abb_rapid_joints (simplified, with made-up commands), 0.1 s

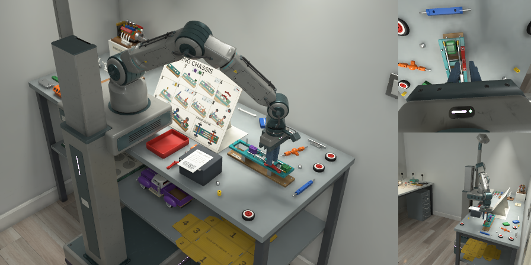R joints 89 54 25 85 -28 47 -142, 234 -563 90, 0 0 -100, -100 3 0, 22. Torso joints 580. Base. Camera -931 -1278 1134, 61 56 -57, 68 -74 0
MoveAbsJ [88.9,53.8,25.3,85.3,-28.3,47.0,-141.8], v10, fine, tool0;
g_MoveTo 21.9;
Set_torso [579.6];
Set_base [0.0,0.0,0.0];

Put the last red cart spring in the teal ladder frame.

MoveAbsJ [93.0,48.1,27.2,95.1,-28.6,44.5,-140.1], v400, fine, tool0;
g_MoveTo 61.9;
Set_base [-0.1,0.0,0.0];
